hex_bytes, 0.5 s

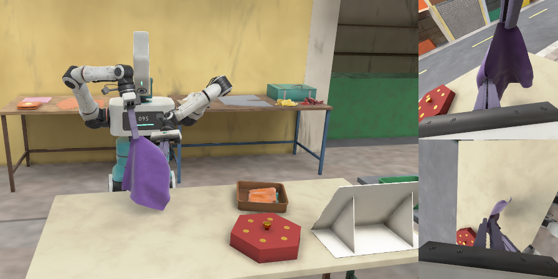R -277 449 1437, 22 93 -30, -23 35 91, 8. L -182 570 1475, -6 47 -88, -97 19 16, 2. Base. Camera 1606, 1 30 95, 100 -4 0

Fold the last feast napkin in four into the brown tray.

8CF95185773E78984BF5E80C6C165755D628A96FD2800800800
